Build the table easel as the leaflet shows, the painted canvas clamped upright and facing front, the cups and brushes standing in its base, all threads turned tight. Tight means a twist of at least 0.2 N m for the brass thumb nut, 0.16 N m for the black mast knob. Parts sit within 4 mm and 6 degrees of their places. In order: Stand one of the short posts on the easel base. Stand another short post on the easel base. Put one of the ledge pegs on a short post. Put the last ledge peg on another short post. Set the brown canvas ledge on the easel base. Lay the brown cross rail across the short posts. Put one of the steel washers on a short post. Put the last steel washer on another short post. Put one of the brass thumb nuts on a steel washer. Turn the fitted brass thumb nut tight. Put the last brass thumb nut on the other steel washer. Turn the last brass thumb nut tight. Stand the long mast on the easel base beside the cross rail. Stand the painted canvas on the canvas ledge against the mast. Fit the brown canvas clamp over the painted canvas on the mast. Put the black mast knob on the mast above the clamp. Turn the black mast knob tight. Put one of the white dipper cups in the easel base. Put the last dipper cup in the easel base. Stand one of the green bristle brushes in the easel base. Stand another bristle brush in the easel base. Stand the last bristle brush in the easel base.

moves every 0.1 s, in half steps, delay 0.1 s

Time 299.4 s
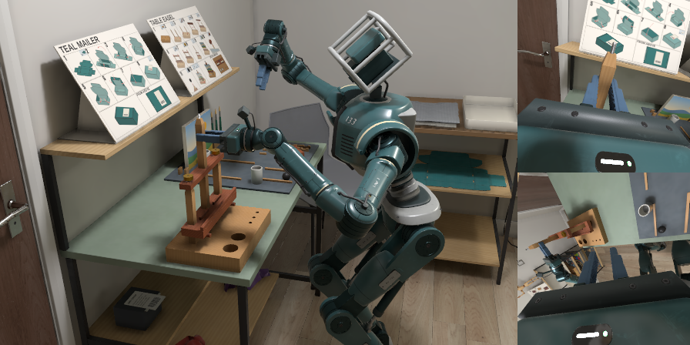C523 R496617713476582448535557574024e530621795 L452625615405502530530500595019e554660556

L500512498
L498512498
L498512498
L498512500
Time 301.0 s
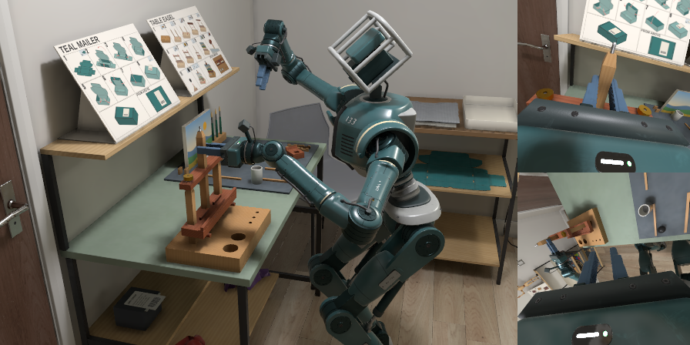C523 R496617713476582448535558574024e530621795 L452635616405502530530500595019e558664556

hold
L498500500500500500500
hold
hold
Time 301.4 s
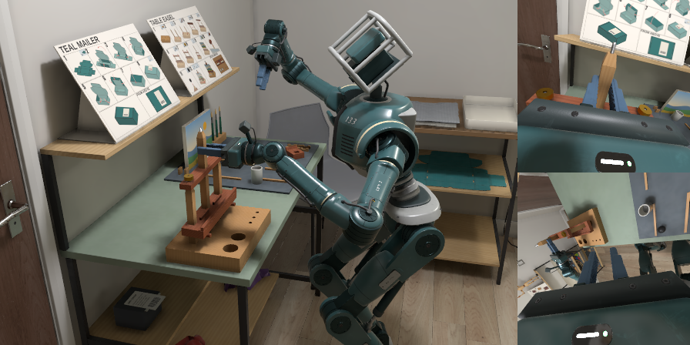C523 R496617713476582448535558574024e530621795 L452635615405501530530500595019e558665556

hold
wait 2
L498502500500500500517
hold
hold
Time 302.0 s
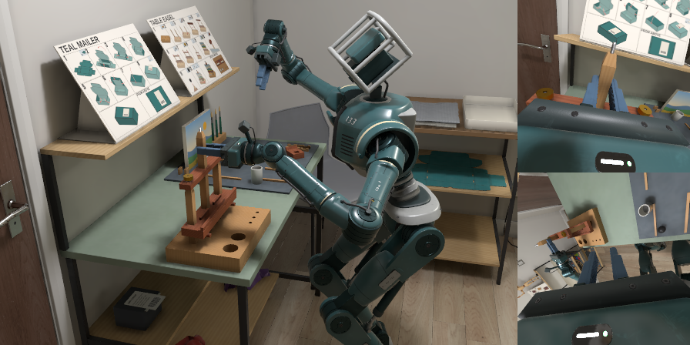C523 R496617713476582448535557574024e530621795 L452635616405501530530500595019e558665556

hold
L504498499
L516498496
L529500492
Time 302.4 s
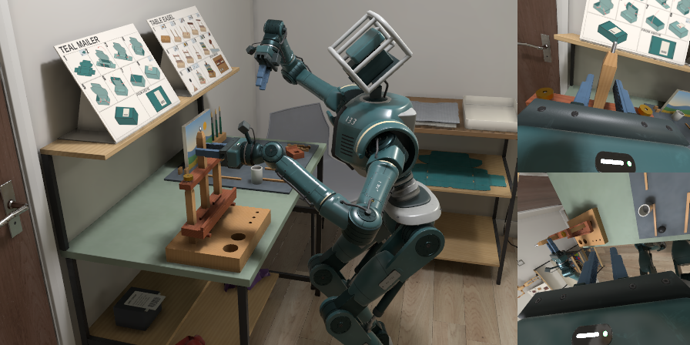C523 R496617713476582448535557574024e530621795 L452635615405501530530500595036e558665556

L535500489
L535498489
L535498489
L533500490500500498500
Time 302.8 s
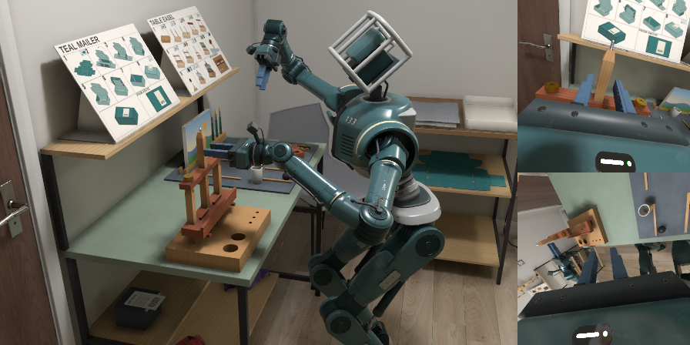C523 R496617713476582448535557574024e530621795 L459635613405501530530500595036e565663552

L519500493
L506500499
hold
hold
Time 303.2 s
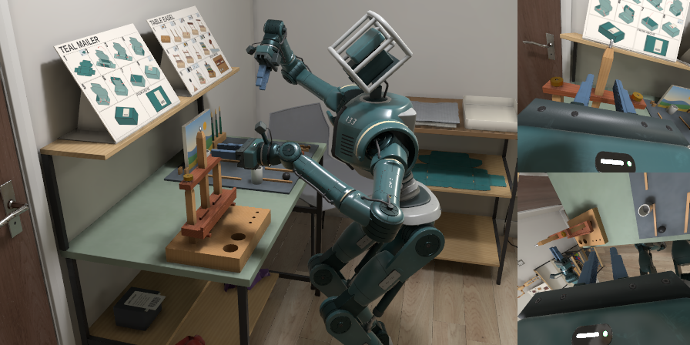C523 R495617713476582448535557574024e530621795 L463635612405502530530500595036e570660550

L502494498513500490496
L506486497525500478500
L506482497529500474500
L506484499529500474500
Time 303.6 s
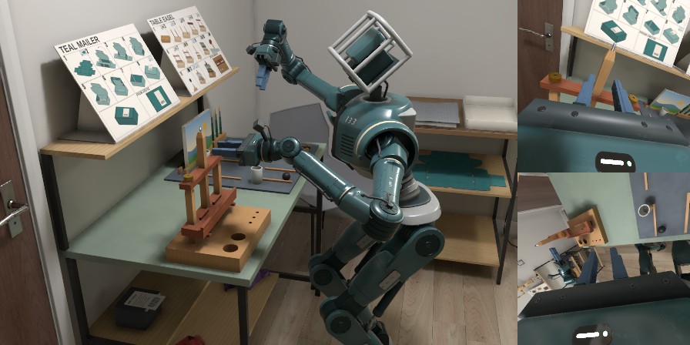C523 R496617713476582448535557574024e530621795 L464633612405508530529486595032e569659550

L504486503531498474500
L505484507529498474500
L503484510529496476500
L504486512529494476500
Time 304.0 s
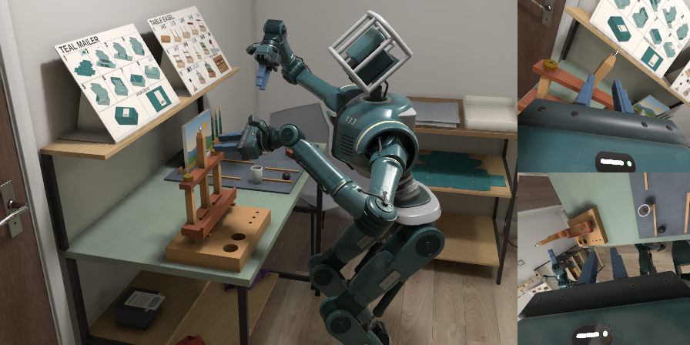C523 R496617713476582448535557574024e530621795 L465629612407519532523461589032e565657551

L504486514529494474500
L502484516529494474500
L502482518529492474500
L501482520527492474500
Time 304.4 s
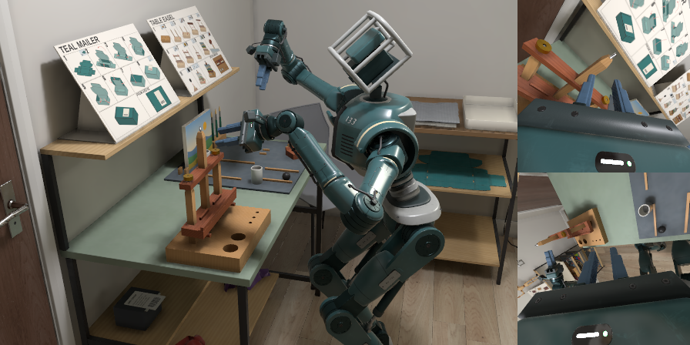C523 R496617713476582448535557574024e530621795 L466626616410529533509440579032e557656554

L501482522527490474500
L499482524527490474500
L497480525527490474500
L493480527527490474500
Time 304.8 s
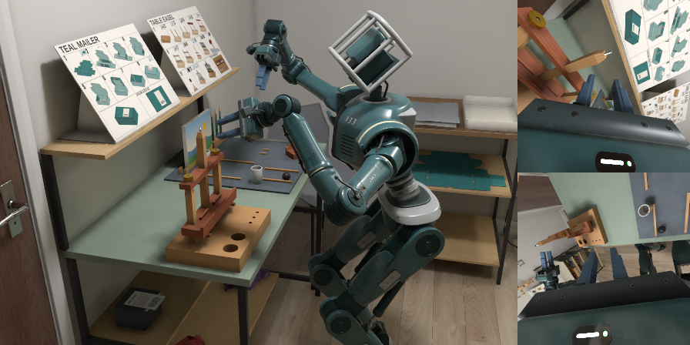C523 R496617713476582448535557574024e530621795 L466622620414540533490425566032e547653559

L488480528527488474500
L483480526527488472500
L479478525527486472500
L475476522525486475500
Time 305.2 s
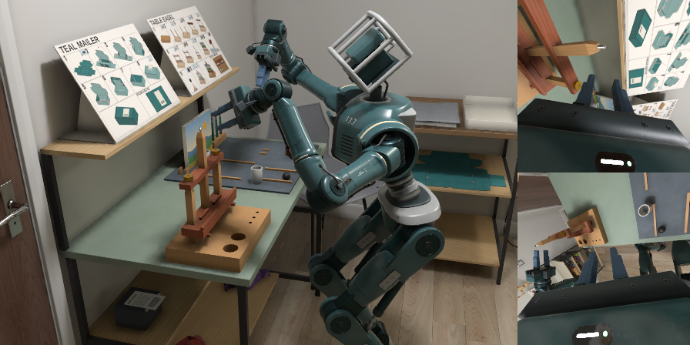C523 R495617713476582448535557574024e530621795 L463618626421550535469418548032e537648566

L473478522525484475500
L472478520525484475500
L473476522525484477500
L473476522525484477500
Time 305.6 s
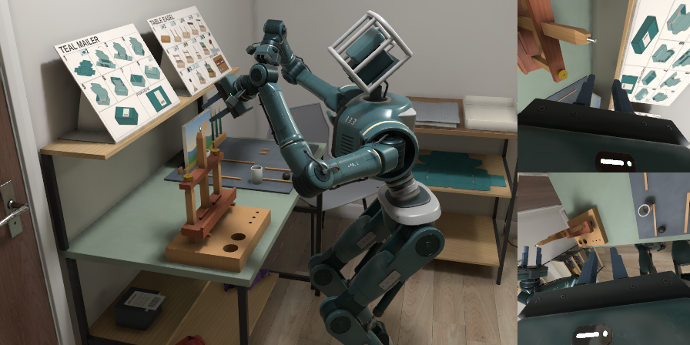C523 R496617713476582448535557574024e530621795 L457613630427558536449419528032e528641574

L473476524523482475500
L475476523523482475500
L475476523525482477500
L475478522523482479500
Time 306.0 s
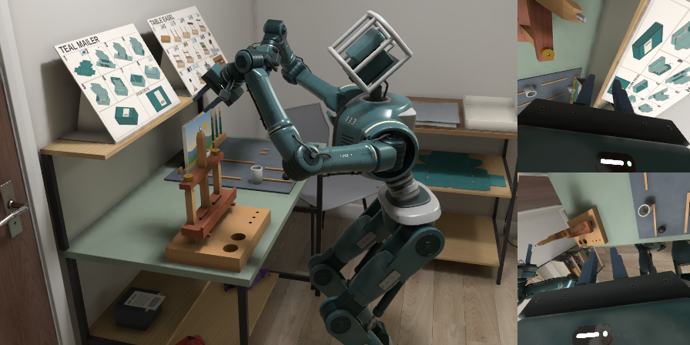C523 R496617713476582448535557574024e530621795 L452608635434565537432427506032e523633584

L484486514514490486500
hold
hold
hold
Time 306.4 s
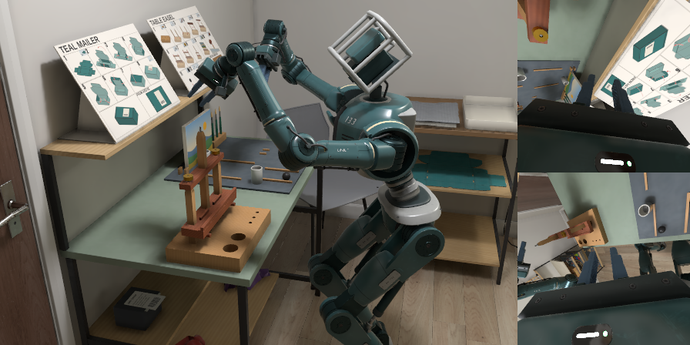C523 R496617713476582448535557574024e530621795 L449606638437567539426433496032e520628589

hold
B500500496
B499500488
L500500500 B499500478
B498499469
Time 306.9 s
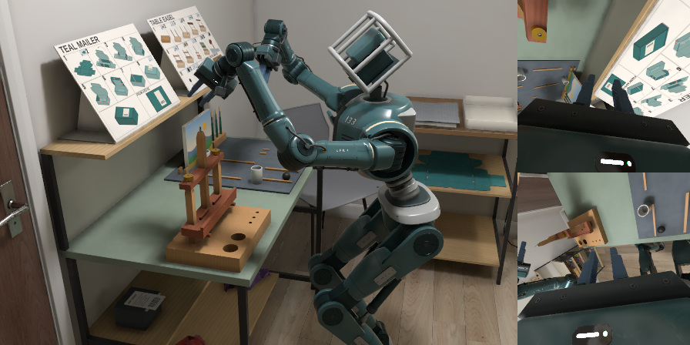C523 R496617714475582448536557573024e531621796 L448606640437567540426433497032e519628590

B498499462
B498499454
B497500446
B497500439
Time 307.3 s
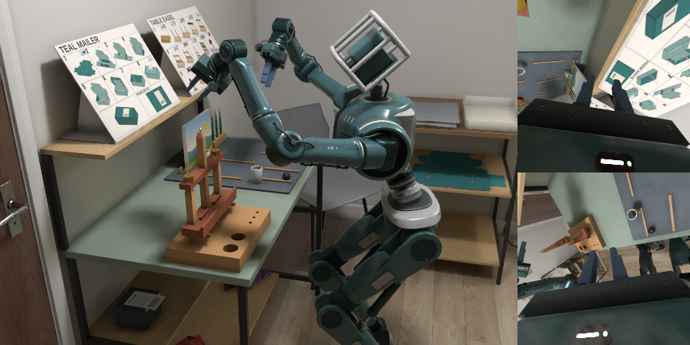C523 R501617725469582451544557569024e545621802 L445606656442567547426433505032e510628599

B496499434
B496499429
B496499424
B496499420
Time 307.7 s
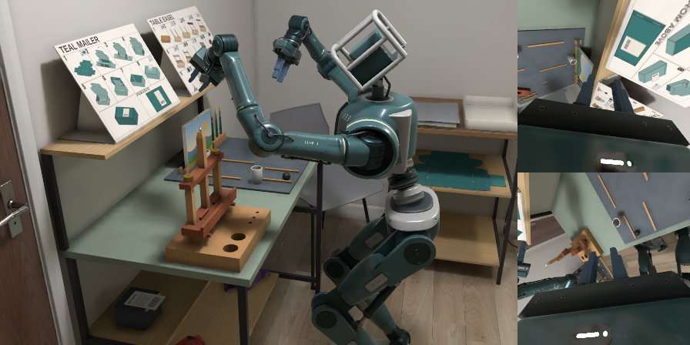C523 R512617743461582458557557559024e570621810 L445606686452567557429433519032e498628618

L500500500500498500500 B496499418
B496499416
B496499416
B495499416
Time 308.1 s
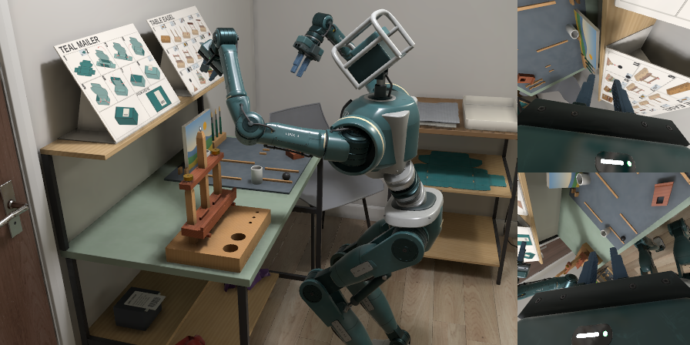C523 R531617762452582469569558544024e603621813 L452606723467567566435433535032e487628644

B495499417
B496499420
B496499423
B496499427
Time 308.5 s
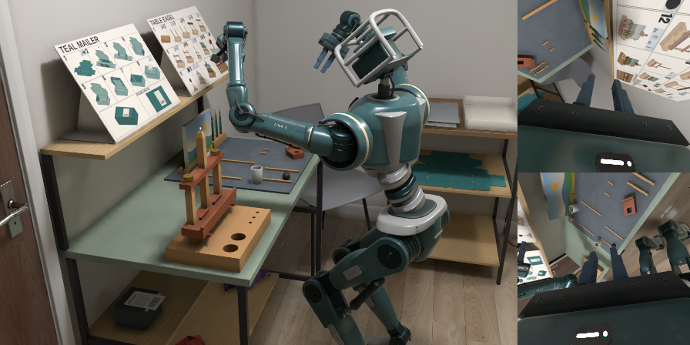C523 R554617775445582481578558526024e637621807 L468606757484567572446433550032e482628672

B496499432
B497499438
B497499445
B498500452
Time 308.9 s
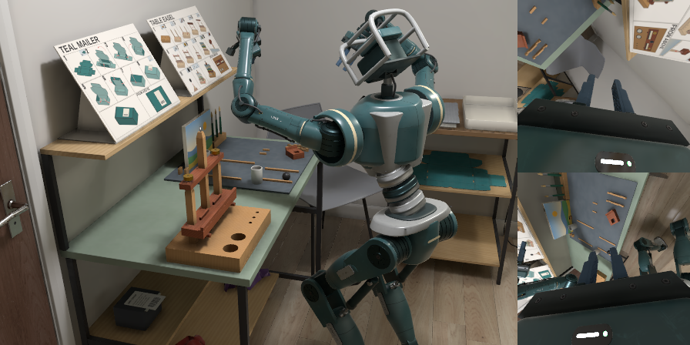C523 R576617782443582493581558509024e663621797 L487606782499567574457433560032e484628695

B498500459
B498500467
B499499476
B499499485
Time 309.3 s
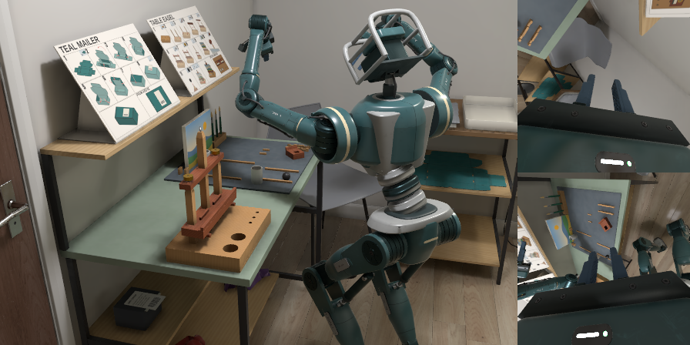C523 R589617784442582500582558499024e678621788 L501606795508567574465433565032e487628709

hold
hold
hold
hold
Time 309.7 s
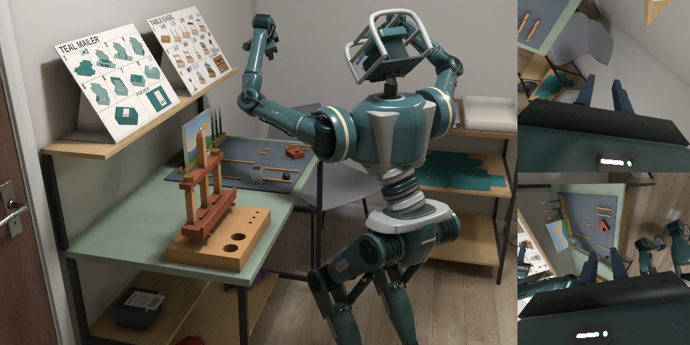C523 R592617784442582502582558497024e681621786 L505606797510567574466433566032e489628712

hold
hold
L495514495498494486500
L493526491494488471500
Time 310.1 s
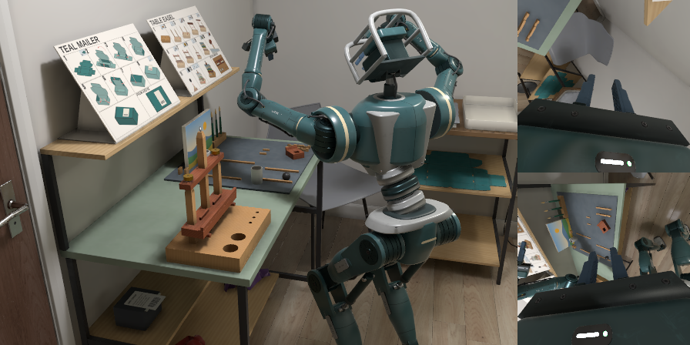C523 R592617784443582502582557497024e681621786 L505606797510567574466433566032e489628712

L491534489493484465500
L492532489493484465500
L492530487492484467500
L492530485491486465500
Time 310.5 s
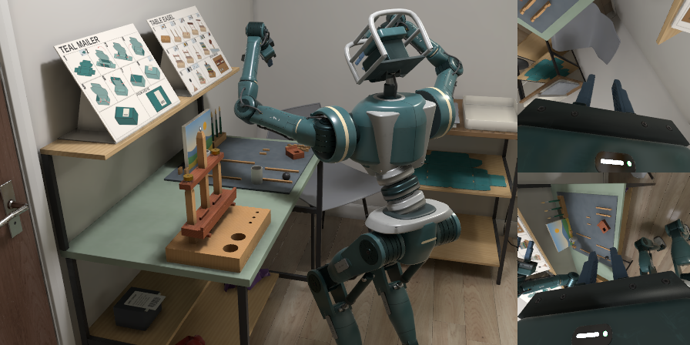C523 R592617784443582502582557497024e681621786 L503613795519567572443448563032e486635710

L492530485491484465500
L492528485491484465500
L494528485490486467500
L494528483490486467500
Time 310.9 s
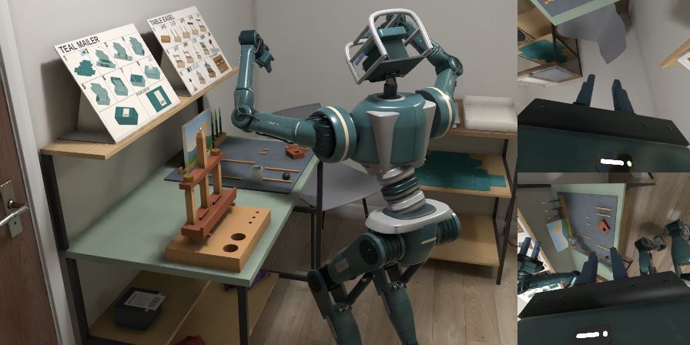C523 R592617784443582502582557497024e681621786 L501619792527565571425469558032e483641708

L496528482490484467500
L496528484489484465500
L496528484487486465500
L496526484488486467500
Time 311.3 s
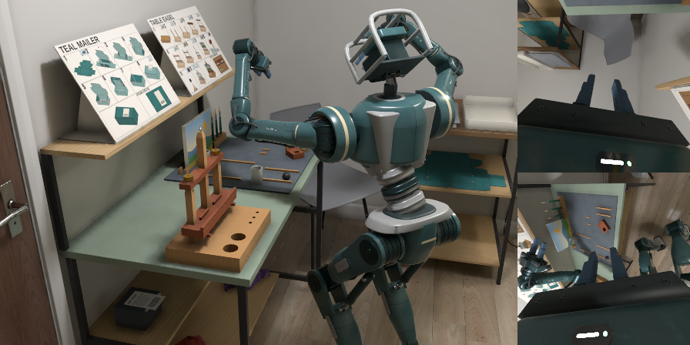C523 R592617784443582502582558497024e681621786 L500625788535563569414494550032e481648704

L496524484490486467500
L496524484490484467500e498538486
L496526482487484465500e498536486
L496526484487486465500
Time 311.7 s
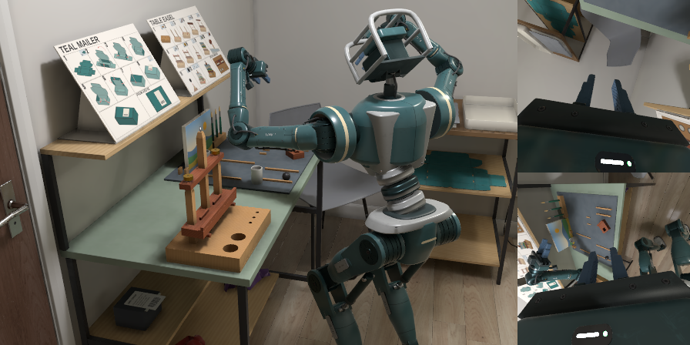C523 R592617784443582502582557497024e681621786 L499630785543559568410519539032e480655701

L494524485488486467500
L494522485488486467500
L496522484488486467500
L496522484488486467500
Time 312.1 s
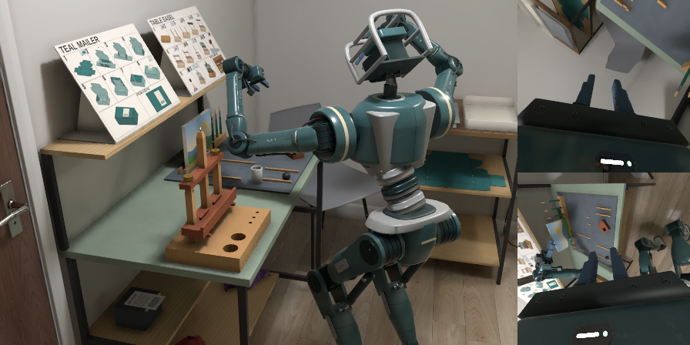C523 R592617784443582502582557497024e681621786 L498635781549554568414544527032e479661697

L496522484488484467500
L496522484488484467500
L494522485485486466500
L494520487485486466500
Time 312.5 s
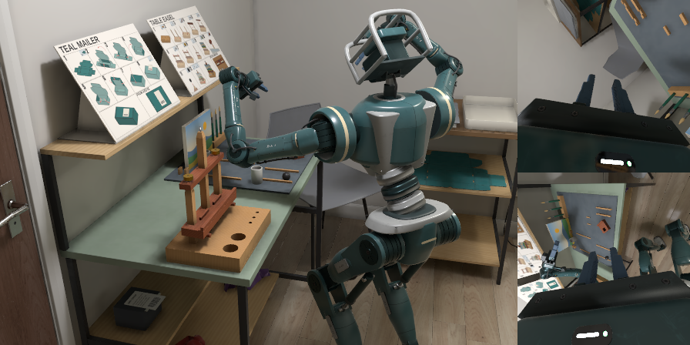C523 R592617784443582502582558497024e681621786 L497640778554548569425565512032e479668691

L494520487488486467500
L494520487488486467500
L492520487486486468500
L492518487486486468500
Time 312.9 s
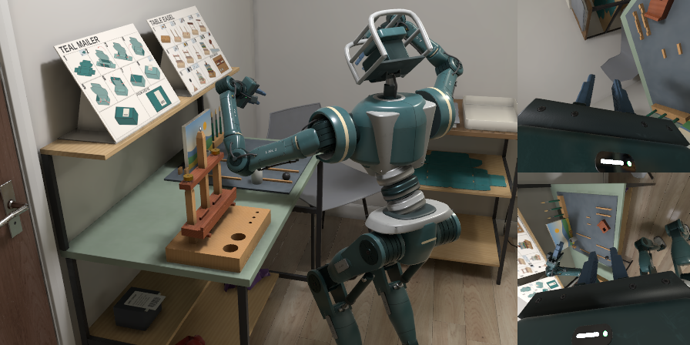C523 R592617784443582502582557497024e681622786 L496644775557541571443582498032e479673686

L488518487486486468500
L482518488486486468500
L479518491486486468500e508522481
L477516491488488469500
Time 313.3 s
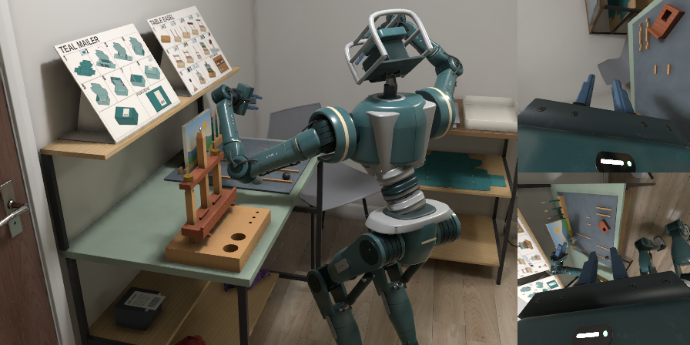C523 R592617784443582502582557497024e681622786 L493648772559535573465592483032e479678680

L485512496493492479500
L494504499
L500500500
hold
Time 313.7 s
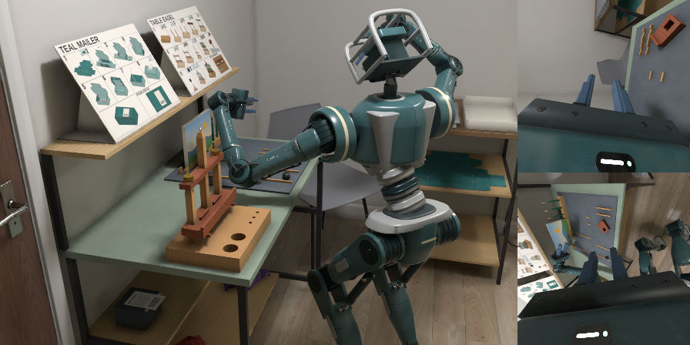C523 R592617784443582502582557497024e681621786 L491650772559531574478595477032e480681678

L498502500498500498500
L488508498494496487500
L477514493489490475500
L473518491486486468500
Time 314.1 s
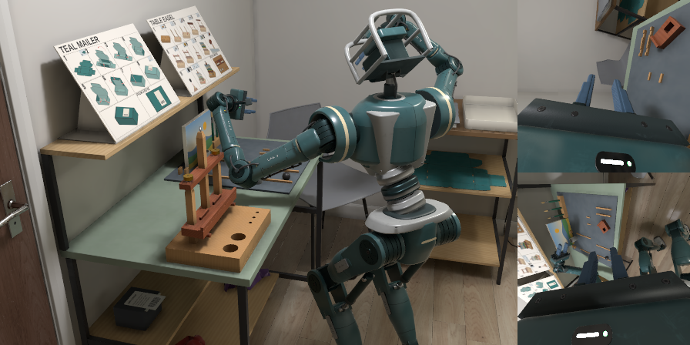C523 R592617785443582502582557497024e681621786 L489651771560530575485595474032e480681677

L471518492486486468500
L469516492486486468500
L465516493485486466500
L460514491487488465500
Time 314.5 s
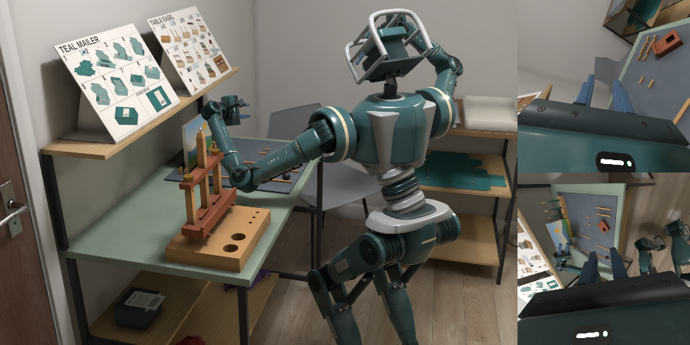C523 R592617784443582502582557497024e681621786 L483654769558524578511592464032e481683673

L457512492487488465500
L455510492487488465500
L452506490487488465500
L452502488489488465500
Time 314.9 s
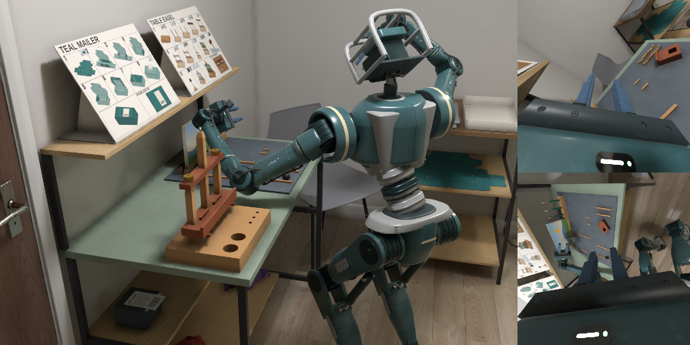C523 R592617784443582502582557497024e681621786 L473657768556517581537582457032e481684670

L452498488489488465500e500500498
L452494488489488465500
L454490488489488465500
L452488486490488467500
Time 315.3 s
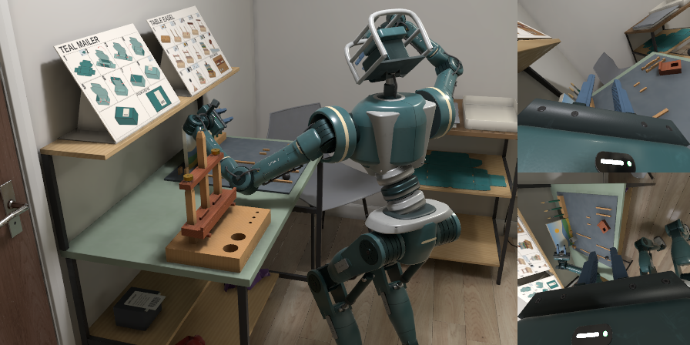C523 R592617785443582502582557497024e681621786 L463656765552510585561566455032e481683669

L448488487490488467500
L444488489489488465500
L442488489489488465500
L438490488489486465500
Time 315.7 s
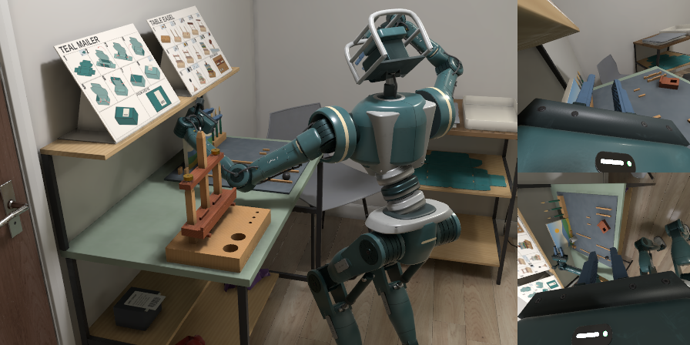C523 R592617784443582502582557497024e681621786 L452654763546504589579544457032e479680668

L436492488487486465500
L434496487488486467500
L434498487488486467500
L440500488488488471500
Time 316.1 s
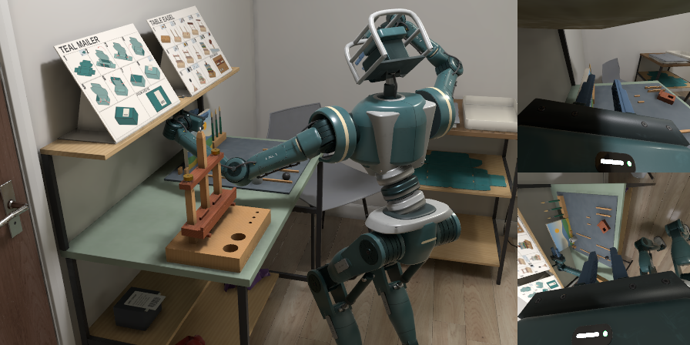C523 R592617784443582502582558497024e681621786 L438652760538502593591520463032e477675669

L450500488489490475500
L465502493492492483500
L477500497496496488500
L488500500497498494500
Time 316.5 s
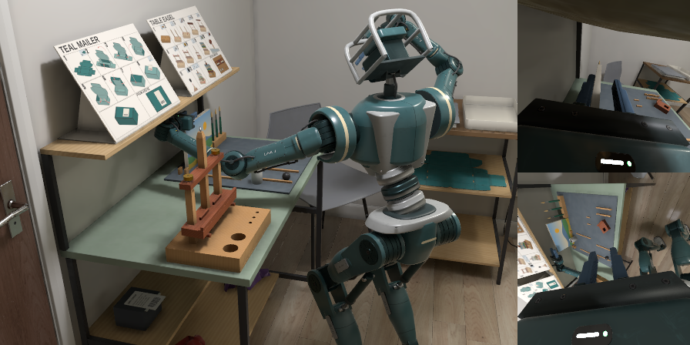C523 R592617784443582502582557497024e681621786 L428652758532503595595502468032e475670671

L494500501
hold
hold
L500500500
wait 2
L501514510
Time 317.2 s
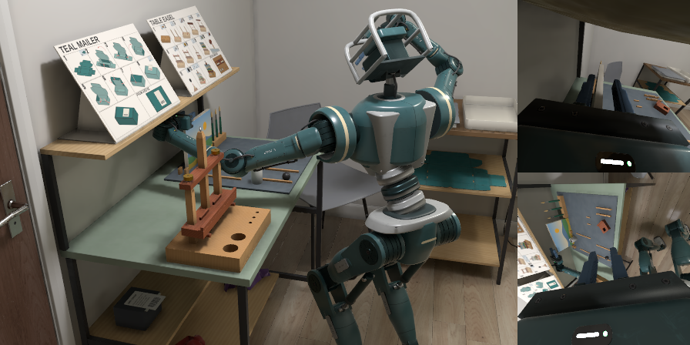C523 R592617784443582502582557497024e681621786 L427652758531504595595500469032e474668672

L505526520498500500500
L505534522496500501500
L504532514
L501530506
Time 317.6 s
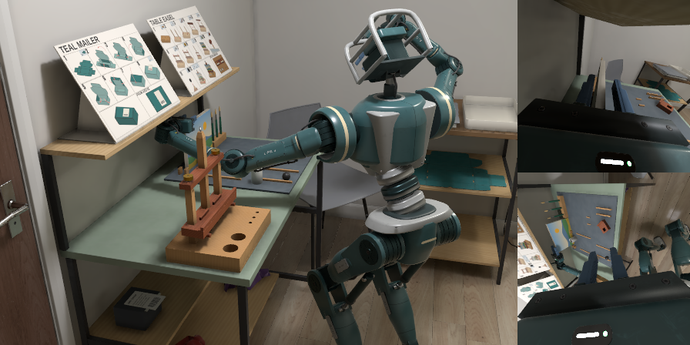C523 R592617785443582502582557497024e681621786 L428657761531505595595500469032e475670673

L500528502
L500526500500502500500
L500526500
L500516500
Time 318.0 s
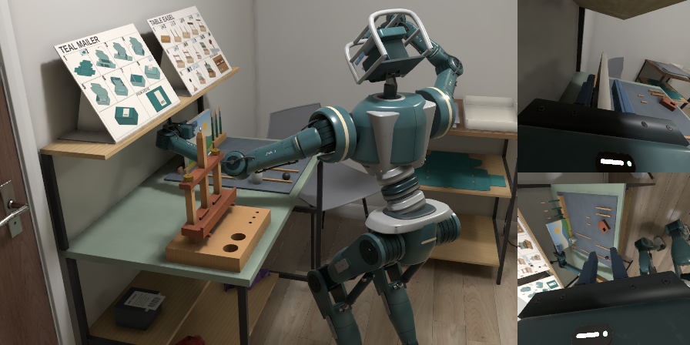C523 R592617784443582502582557497024e681621786 L428663762532505595595500468032e476671674

L500506500
hold
hold
L500500500500500500468
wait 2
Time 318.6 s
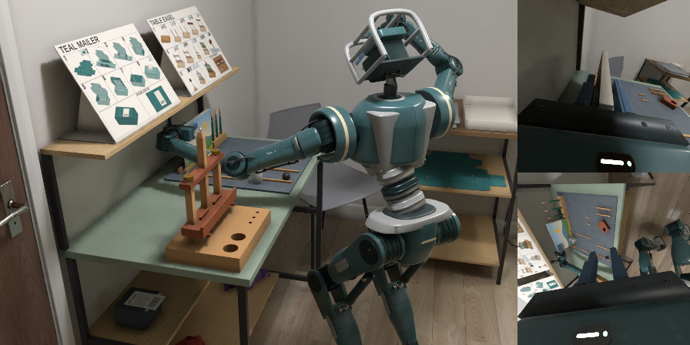C523 R592617784443582502582557497024e681621786 L428665762532505595595500468028e476672674

hold
hold
hold
L500496500
L500490500498500500500
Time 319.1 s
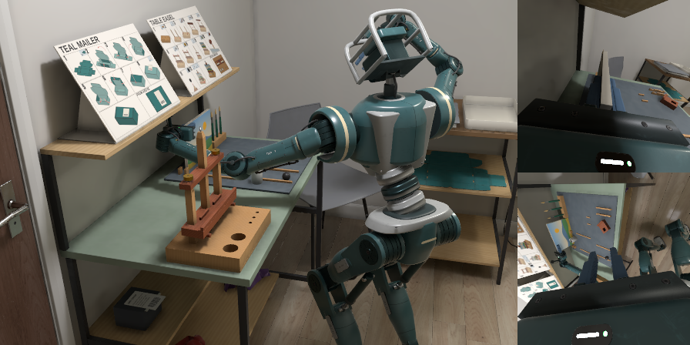C523 R592617784443582502582557497024e681621786 L428665762532505595595500468013e476672674

L500482500
L500476500e499496506
L500474500
L500472500
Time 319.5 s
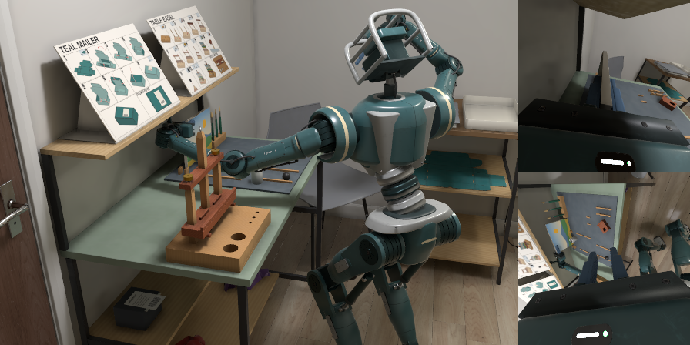C523 R592617784443582502582557497024e681621786 L428661762532507594595500468013e475671675

L500476500
L500486500
L500494500502500500500
hold
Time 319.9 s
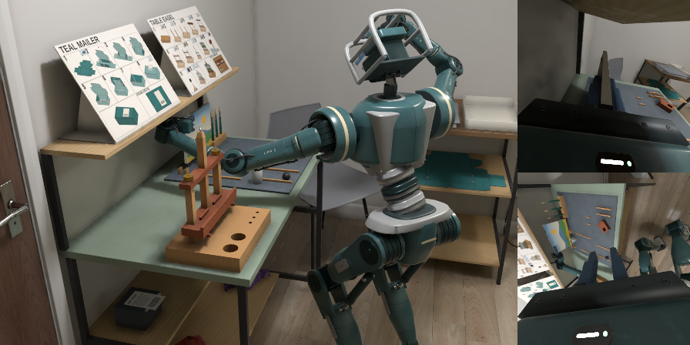C523 R592617785443582502582557497024e681621786 L428657762532507594595500468013e475669675

hold
hold
L496486482502502502500
L492474467505504505500
L500474470512510513500
